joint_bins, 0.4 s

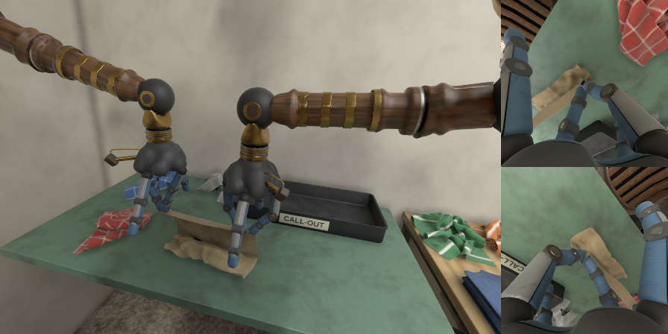R joints 43 68 -114 126 57 -85 -1, 450 -79 132, 0 1 -100, 0 100 1, 0, tips 0 -11 176, 116 0 177, 0 9 175, -116 0 177. L joints 49 79 -120 126 62 -74 -6, 473 163 132, 0 0 -100, 0 100 0, 0, tips 0 10 181, 127 0 173, 2 -3 181, -116 0 177. Torso joints 479. Base. Camera -42 -196 485, 90 22 -36, 26 -96 6

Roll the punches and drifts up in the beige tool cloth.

131 122 115 136 115 128 138 0 128 128 128 128 128 128 128 128 128 128 128 128 131 121 116 137 113 127 139 0 128 128 128 128 128 128 128 128 128 128 128 128 128 128 128 128
